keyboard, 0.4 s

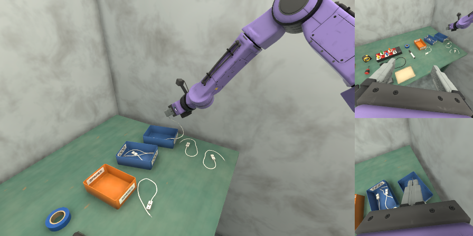R -38 372 672, -60 62 52, 65 0 76, 1. L 39 138 -58, -53 52 67, 84 19 52, 94. Camera 540, 0 51 86, 100 0 0

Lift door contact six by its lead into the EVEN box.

R> a27 f42 w54 k2 q8 l1 z2
